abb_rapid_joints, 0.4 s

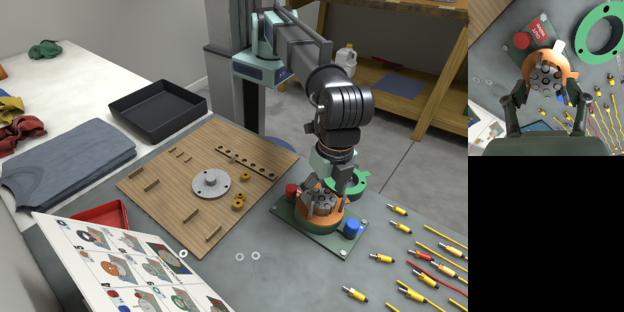R joints 45 97 179 179 0 -98 -15, 620 -575 94, 0 0 -100, 50 87 0, 72. Torso joints 546. Camera 762 -977 581, -53 51 -68, 73 68 -6
MoveAbsJ [45.3,97.4,179.0,179.0,0.0,-97.7,-15.4], vmax, fine, tool0;
g_MoveTo 72.5;
Set_torso [546.4];

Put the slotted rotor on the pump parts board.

MoveAbsJ [45.2,95.8,177.7,177.7,0.0,-96.1,-15.3], vmax, fine, tool0;
